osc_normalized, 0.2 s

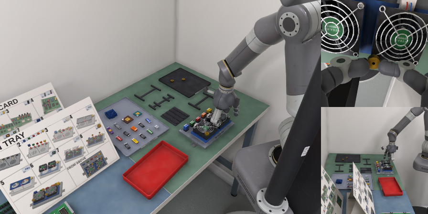R 398 90 81, 0 0 -100, 58 -82 0, 11, tips 0 -19 158, 30 95 176, 0 15 160, -30 95 177. Base. Camera -386 576 885, 75 -19 -63, -27 -96 -3

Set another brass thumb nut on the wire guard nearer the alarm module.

[-0.002, 0.001, -0.015, 0.000, 0.000, 0.000, 1.00, 0.000, 0.000, 0.000, 0.000, 0.000, 0.000, 0.000, 0.000, 0.000, 0.000, 0.000, 0.000, 0.000, 0.000, 0.000]
